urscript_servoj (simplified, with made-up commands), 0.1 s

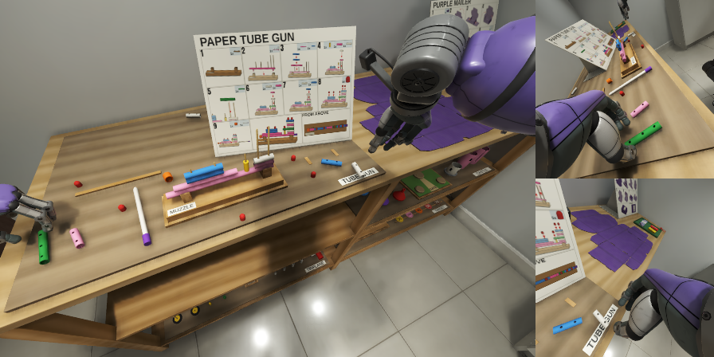R joints 121 74 -88 121 63 -102 121, 465 -357 123, 8 16 -98, 27 -95 -13, 27, tips 15 26 124, 24 68 125, 7 68 125, -10 40 66. L joints 79 74 -49 84 113 -73 -67, 485 381 51, 0 1 -100, -37 93 1, 35, tips 15 -23 124, 24 -73 125, 6 -73 125, -10 -40 66. Torso joints 372. Base. Head -15 49. Camera 179 -20 428, 63 -17 -75, -26 -97 0
right: servoj([2.1195, 1.2921, -1.5432, 2.1205, 1.0932, -1.7785, 2.1132])
right: rq_move(183)
right: set_thumb([0.015, 0.026, 0.124])
right: set_index([0.024, 0.068, 0.125])
right: set_middle([0.007, 0.068, 0.125])
right: set_ring([-0.010, 0.040, 0.066])
left: servoj([1.3800, 1.2840, -0.8591, 1.4631, 1.9645, -1.2722, -1.1737])
left: rq_move(162)
left: set_thumb([0.015, -0.023, 0.124])
left: set_index([0.024, -0.073, 0.125])
left: set_middle([0.006, -0.073, 0.125])
left: set_ring([-0.010, -0.040, 0.066])
set_torso([0.372])
set_base([0.000, 0.000, 0.0000])
set_head([-0.2632, 0.8553])

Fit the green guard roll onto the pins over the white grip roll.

right: servoj([2.0406, 1.1512, -1.5898, 2.0136, 1.0419, -1.8785, 2.2978])
right: set_index([0.023, 0.067, 0.125])
right: set_middle([0.007, 0.067, 0.125])
left: servoj([1.3796, 1.2840, -0.8589, 1.4624, 1.9657, -1.2723, -1.1746])
left: rq_move(172)
left: set_thumb([0.015, -0.025, 0.124])
left: set_index([0.024, -0.070, 0.125])
left: set_middle([0.006, -0.070, 0.125])
left: set_ring([-0.010, -0.040, 0.065])
set_base([0.000, 0.000, 0.0001])
set_head([-0.2616, 0.8542])
